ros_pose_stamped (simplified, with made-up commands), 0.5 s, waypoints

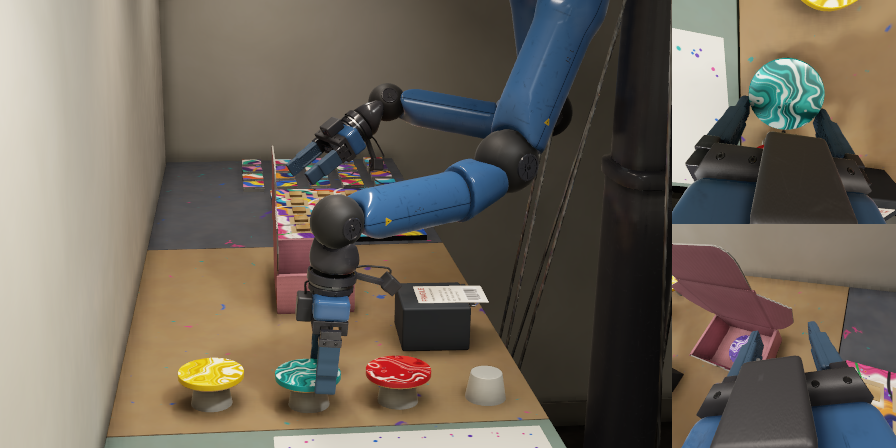R 493 -167 189, 78 35 -53, 41 -91 0, 66. L 514 447 53, 9 0 -100, -3 -100 0, 93. Base. Camera 652 1876 717, -10 -95 -30, -99 11 0
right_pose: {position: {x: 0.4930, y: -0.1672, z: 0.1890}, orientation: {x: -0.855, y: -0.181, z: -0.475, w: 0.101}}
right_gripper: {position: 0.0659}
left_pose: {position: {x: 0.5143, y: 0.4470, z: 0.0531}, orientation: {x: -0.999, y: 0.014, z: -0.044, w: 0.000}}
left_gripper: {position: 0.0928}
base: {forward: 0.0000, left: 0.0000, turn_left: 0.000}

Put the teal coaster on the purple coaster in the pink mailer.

right_pose: {position: {x: 0.4930, y: -0.1671, z: 0.1890}, orientation: {x: -0.855, y: -0.181, z: -0.475, w: 0.101}}
left_pose: {position: {x: 0.5043, y: 0.4072, z: 0.0943}, orientation: {x: -0.999, y: 0.009, z: -0.042, w: 0.004}}
left_gripper: {position: 0.0830}
base: {forward: -0.0005, left: 0.0002, turn_left: 0.000}
